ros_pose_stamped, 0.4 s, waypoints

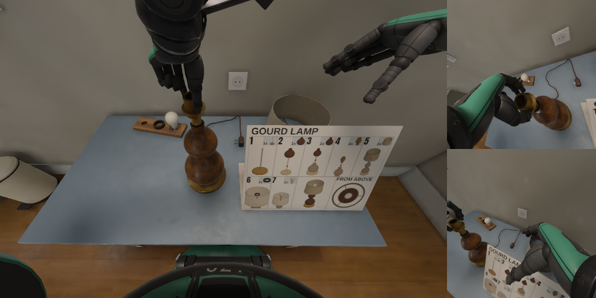R 422 -241 401, -11 57 -82, 99 17 -1, 96, tips 15 -12 123, 21 106 124, 4 106 125, -13 107 122, -28 104 102. L 420 67 357, 0 -1 -100, -91 -42 0, 46, tips 15 -17 125, 24 -77 125, 6 -77 125, -10 -40 66, -21 -39 59. Base. Head 0 45. Camera 141 0 550, 60 0 -80, 0 -100 0
right_pose: {position: {x: 0.4216, y: -0.2406, z: 0.4005}, orientation: {x: -0.616, y: -0.727, z: -0.191, w: 0.235}}
right_gripper: {position: 0.0960}
right_thumb: {thumb_x: 0.0150, thumb_y: -0.0121, thumb_z: 0.1231}
right_index: {index_x: 0.0211, index_y: 0.1057, index_z: 0.1242}
right_middle: {middle_x: 0.0040, middle_y: 0.1063, middle_z: 0.1253}
right_ring: {ring_x: -0.0125, ring_y: 0.1067, ring_z: 0.1216}
right_little: {little_x: -0.0281, little_y: 0.1044, little_z: 0.1022}
left_pose: {position: {x: 0.4197, y: 0.0671, z: 0.3565}, orientation: {x: 0.843, y: -0.538, z: 0.002, w: 0.002}}
left_gripper: {position: 0.0455}
left_thumb: {thumb_x: 0.0153, thumb_y: -0.0167, thumb_z: 0.1248}
left_index: {index_x: 0.0242, index_y: -0.0771, index_z: 0.1253}
left_middle: {middle_x: 0.0061, middle_y: -0.0772, middle_z: 0.1253}
left_ring: {ring_x: -0.0096, ring_y: -0.0405, ring_z: 0.0659}
left_little: {little_x: -0.0210, little_y: -0.0393, little_z: 0.0592}
base: {forward: 0.0000, left: 0.0000, turn_left: 0.000}
head: {pan: 0.001, tilt: 0.785}

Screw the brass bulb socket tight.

right_pose: {position: {x: 0.4222, y: -0.2407, z: 0.4005}, orientation: {x: -0.616, y: -0.727, z: -0.191, w: 0.235}}
right_thumb: {thumb_x: 0.0149, thumb_y: -0.0120, thumb_z: 0.1231}
left_pose: {position: {x: 0.4193, y: 0.0667, z: 0.3560}, orientation: {x: 0.841, y: -0.542, z: 0.002, w: 0.002}}
left_gripper: {position: 0.0311}
left_thumb: {thumb_x: 0.0153, thumb_y: -0.0235, thumb_z: 0.1248}
left_index: {index_x: 0.0238, index_y: -0.0706, index_z: 0.1253}
left_middle: {middle_x: 0.0061, middle_y: -0.0707, middle_z: 0.1252}
left_ring: {ring_x: -0.0097, ring_y: -0.0405, ring_z: 0.0660}
left_little: {little_x: -0.0216, little_y: -0.0396, little_z: 0.0589}
base: {forward: 0.0000, left: -0.0002, turn_left: 0.000}
